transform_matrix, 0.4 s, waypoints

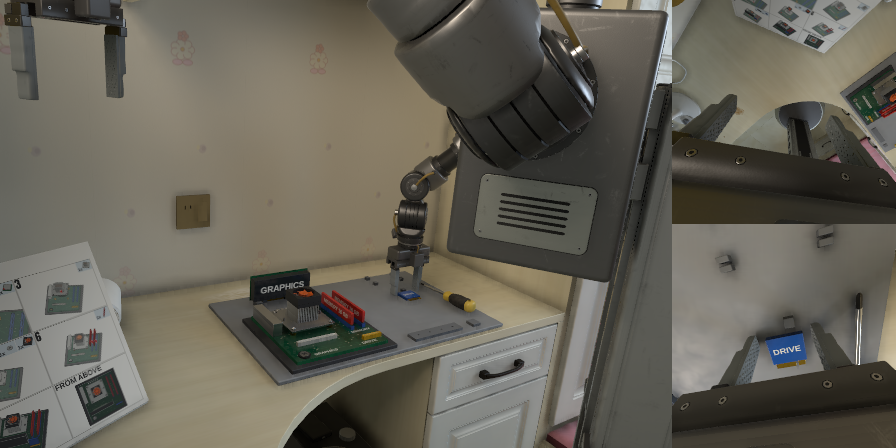R 382 -581 787, 0 0 -100, -55 -84 0, 64. L 556 309 1306, 0 0 -100, 0 -100 0, 110. Base. Camera 9 787 1351, 38 -88 -27, -91 -41 7
right matrix: 0.835 -0.550 -0.004 0.382 -0.550 -0.835 -0.001 -0.581 -0.003 0.003 -1.000 0.787; gripper: 0.064
left matrix: 1.000 0.000 -0.001 0.556 0.000 -1.000 0.000 0.309 -0.001 0.000 -1.000 1.306; gripper: 0.110
base: 0.000 0.000 0.000

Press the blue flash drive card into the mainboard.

right matrix: 0.831 -0.556 -0.007 0.381 -0.556 -0.831 -0.001 -0.581 -0.005 0.004 -1.000 0.782; gripper: 0.043
left matrix: 1.000 0.000 -0.001 0.556 0.000 -1.000 0.000 0.310 -0.001 0.000 -1.000 1.306
base: 0.000 0.000 0.001
